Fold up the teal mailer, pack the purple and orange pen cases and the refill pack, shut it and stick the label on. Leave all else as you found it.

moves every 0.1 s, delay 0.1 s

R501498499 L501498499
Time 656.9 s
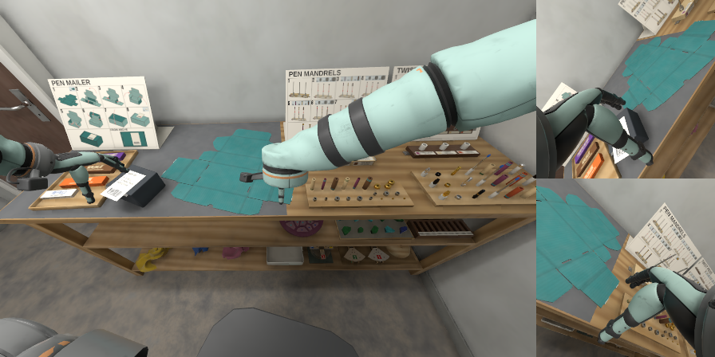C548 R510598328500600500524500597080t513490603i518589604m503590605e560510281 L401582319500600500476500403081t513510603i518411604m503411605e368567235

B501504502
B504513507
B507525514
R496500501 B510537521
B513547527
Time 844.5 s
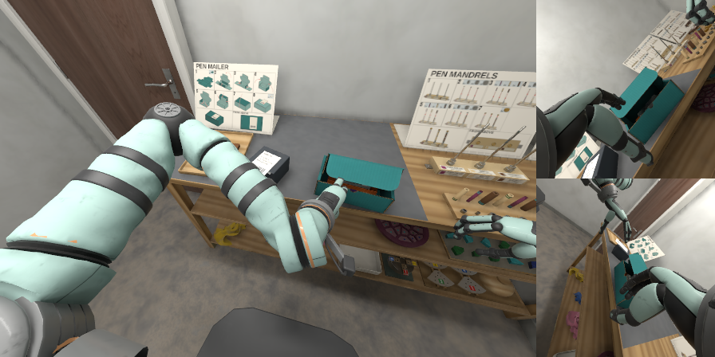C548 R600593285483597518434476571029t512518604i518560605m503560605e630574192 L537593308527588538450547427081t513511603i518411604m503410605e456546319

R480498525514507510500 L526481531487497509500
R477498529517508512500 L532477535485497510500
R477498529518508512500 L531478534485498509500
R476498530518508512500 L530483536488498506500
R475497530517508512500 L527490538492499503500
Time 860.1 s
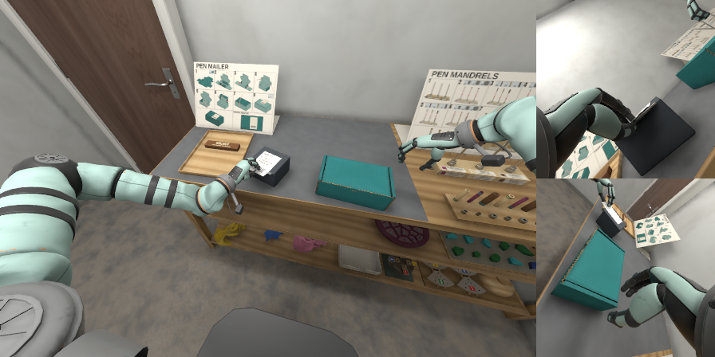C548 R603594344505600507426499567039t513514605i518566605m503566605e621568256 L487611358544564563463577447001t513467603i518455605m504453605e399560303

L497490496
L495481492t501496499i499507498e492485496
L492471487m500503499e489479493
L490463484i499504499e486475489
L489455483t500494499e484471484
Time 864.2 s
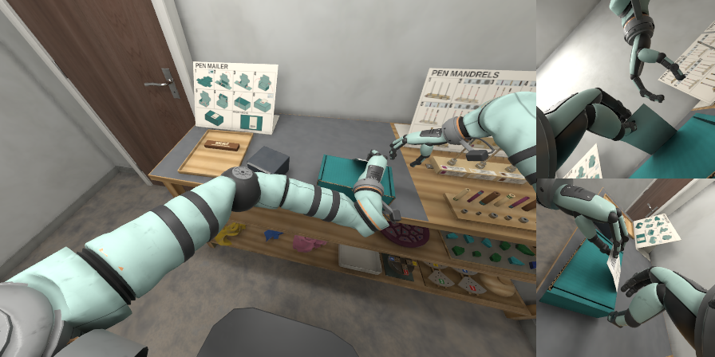C548 R596595349504600507426498567039t513514605i518566605m503566605e616568262 L574595345529551581478586454000t513467603i518458604m503457604e483573304

R465512518 L495514490495500502500e500505498
R468520508 L496515491494500502500e500506497
R477521501 L497513492495500501500e500506498
R486519498 L498511494496500501500
R492516498 L498508497497500501500
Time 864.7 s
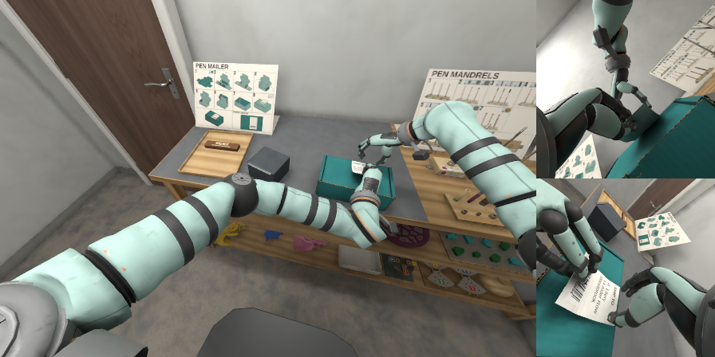C548 R580603357505600507426499567039t513514605i518566605m503566605e607572269 L572603340528559576476581447000t513467604i518458604m503457604e482576303

R496511498 L498504499
R497508497 L498501499
R498507497
hold
hold
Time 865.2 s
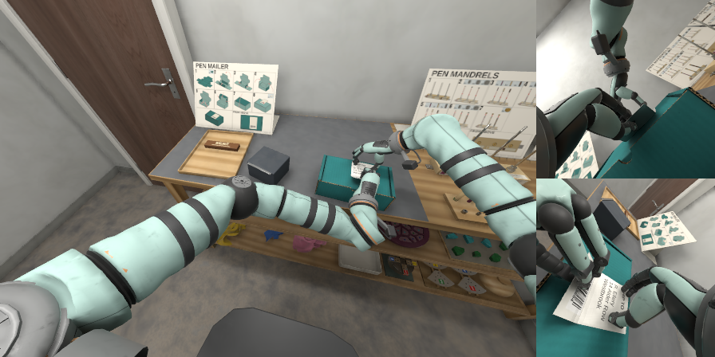C548 R578609357505600508426498567039t511514604i517566605m503566605e606576269 L572607340527561575475579444000t513467604i518458604m503457604e482578303

Rt502499500i501499500
hold
R500507499t503499500 Lt500495498
R500510498 L499497499t500498500i500502500m500501500
R500512498i501499501 L499496498t500501500i500499500m500499500
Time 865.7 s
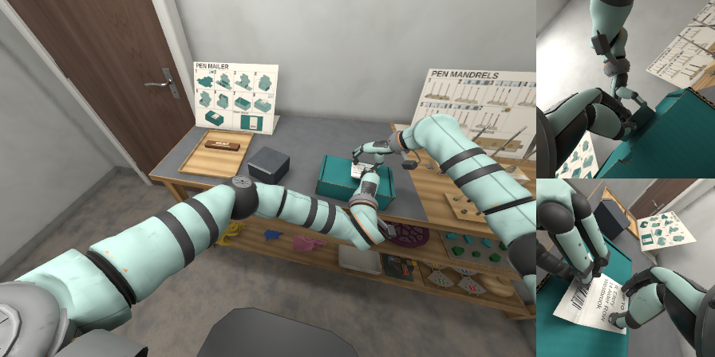C548 R578609357504600508426498567040t511513604i517566605m503566605e606576269 L572607340527561575475579444000t513467604i518458604m503457604e483578304

L498496497t500501500i500498500m500498500
R500513498t504500501 L498496496t500501499i500497500m500497500
R500513498499499499500 L497496493t499501499i500497500m500497500
Ri502499500 L496496491t499504499i500493500m500492500
Rt504500501 L496496488t499507499i500490500m500490500
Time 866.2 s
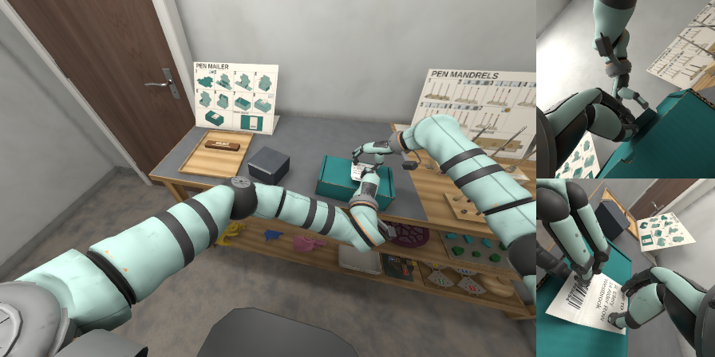C548 R578609357504600508425497567040t513512604i518565605m503566605e606576269 L571606339527561575475579444006t513473605i518455604m503454604e482578304

L495496486t499507499i500491501m500491501
R501513500t500503501i500501501 L495496484t499506499
Rt496503500i499501501 L495496484e497503500
Rt494508499i498499500m500499500 L495496483t498504499i500499500e498503500
Rt495513499i498496500m500497500 L495497483
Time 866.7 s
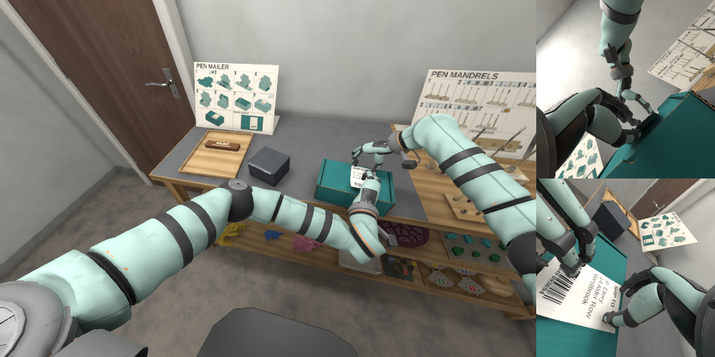C548 R578609357504600507425499566042t519509605i520562605m503566605e606575270 L569605333527560575475580445023t513480604i518445605m503444605e481580304

Rt495516498i498495499m500496499 L496498483
Rt493503500i499505500m500501500 L496497485t498500500
Rt492502500 L497499494t500496501
Rt492501501i500505501
Rt491502501i501505501
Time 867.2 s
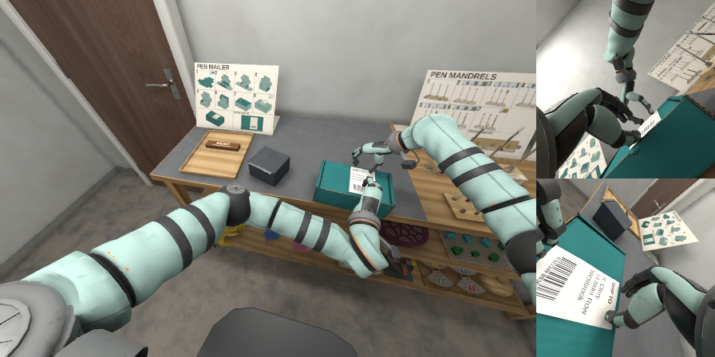C548 R578609358505600507426500567040t518512604i517564605m503565605e606575271 L567604327527561575475579445023t512480604i518444605m503444605e479584304

Rt490503501i501501501
Rt489504500i500499500
Rt488504500
Rt488505500
Rt487505500i500499500
L502501503
Rt486506499i501498500 L503502504
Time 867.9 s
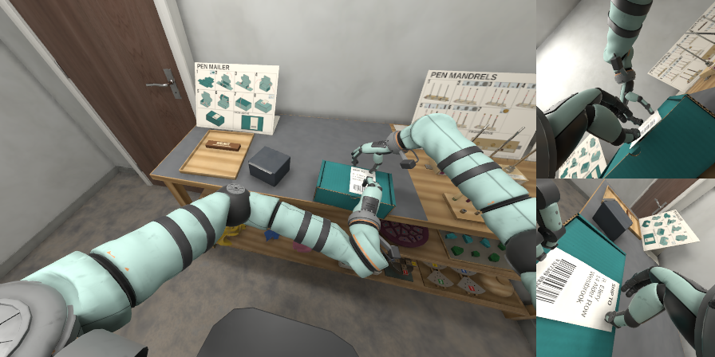C548 R578609358506600506426500567042t516511605i517566606m503565605e606575272 L567604327527561575475579445021t512478605i518444605m503444605e480584304

Ri501498499 L503502503
Rt485507498
hold
Rt485507498
Rt487507498
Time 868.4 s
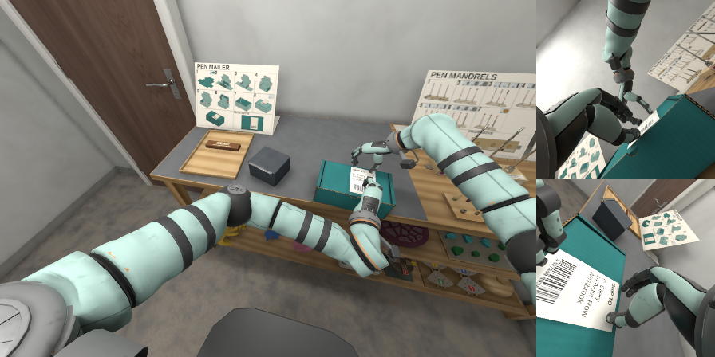C548 R578609358506600506426500567041t513512605i518566605m503565605e606575271 L568605328527561575475579445021t512478605i518444605m503444605e480584304

hold
Rt495503499i500500501 L501500502
hold
Rt502500500
Rt504498501
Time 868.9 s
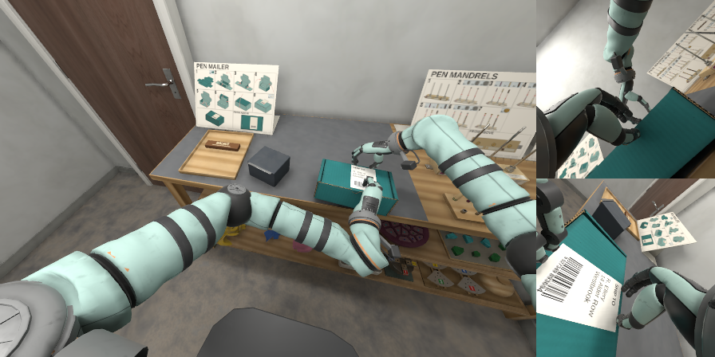C548 R578609358504600508425497567034t500518603i518565604m503565605e606576270 L568605328527561575475579444021t512478605i518444605m503444605e480583303

R501512498t506497501 L499500498
R500510495t508497502i500500502 L495500492
R499508493t509496502 L491502488
R500506494t511496502 L486509488501499497500e491513497
R500504495t511496501 L484516491502498495500e491516495
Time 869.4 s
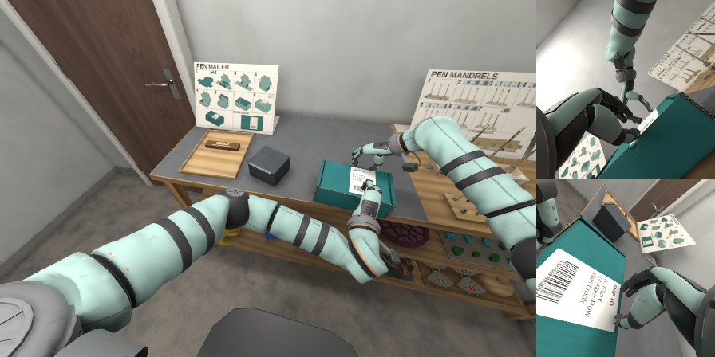C548 R578609356504600509425497566036t505516604i518564606m503565605e608577268 L566606324527561574475579444021t512478605i518444605m503444605e478586303

R500501496t511496501i500501500 L486521496502498497500e492515495
R500497498 L491523500e495511495
R500492501 L495522505e498506496
R500489502t500499500i500499499 L498517508e501502498
R499492503t496501500 L500508508500500499500e502498500
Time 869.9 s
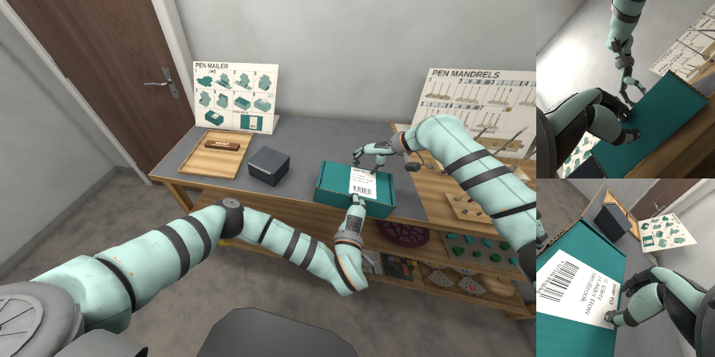C549 R578607354505600508425498566041t518512605i518566606m503565605e608575267 L560617322528558577480582446021t512478605i518444605m503444605e474593299

R499495504500501500500t495501499 L502501509
R499497505t496501500 L503499511500500500500
R499498504 L504499513
L504499513
R499498500 L503498512
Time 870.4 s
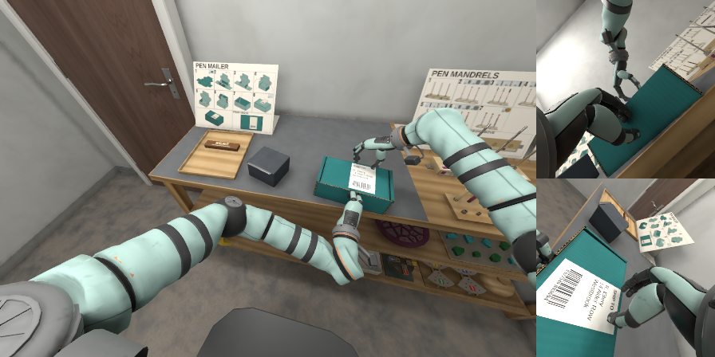C548 R578605357505600507426499567040t513513605i518565605m503565605e606574269 L562620328528557577480582446021t512478605i518444605m503444605e475591300

R499498499 L503498509
L502499507
L501499504
L500499503
hold
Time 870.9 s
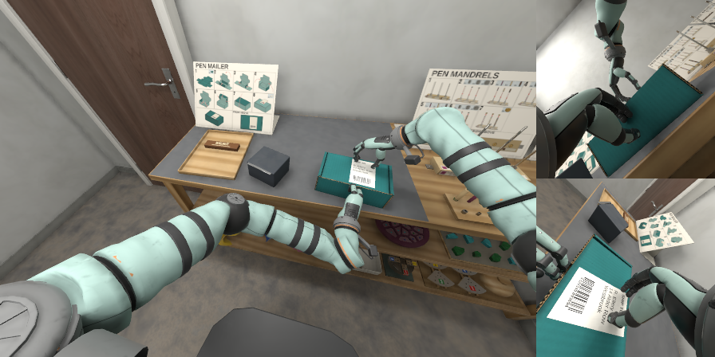C548 R578605357505600507426498567040t513513605i518565605m503565605e606573269 L564620333528557577480582446021t512478605i518444605m503444605e477589300

hold
Li500499500
hold
L498498499
L497497498m501499501e500497502
R498498499 L496497498e500497502
R498498499
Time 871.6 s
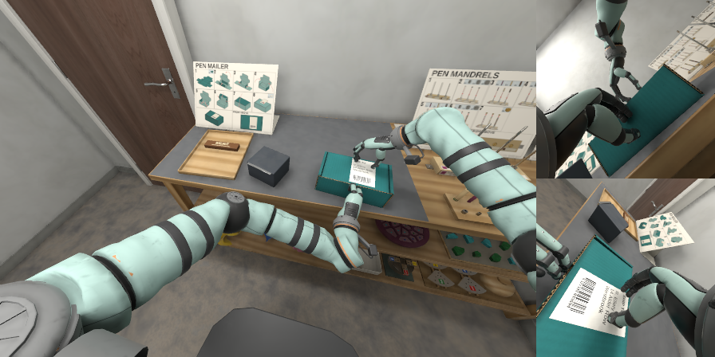C548 R578605357505600507426498567040t513513605i518565605m503565605e606573269 L563619333529557577480582446022t512478605i518444605m504443606e477588301

Lm500501499
hold
hold
R500504500500502500500 L500499500
R502510501500503500500 L500499501
R501510501500502500500
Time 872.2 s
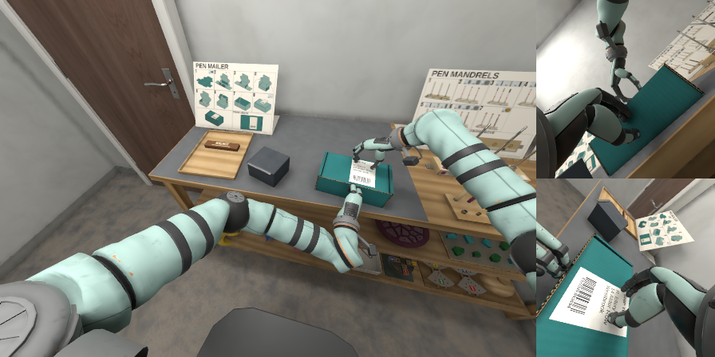C548 R578607358505600507427498568040t513513605i518565605m503565605e606574269 L563619334529557577480582446022t512478605i518444605m504444605e477588301

R499508499
R499505498
R498507497
R496507492
R494507486t503500500
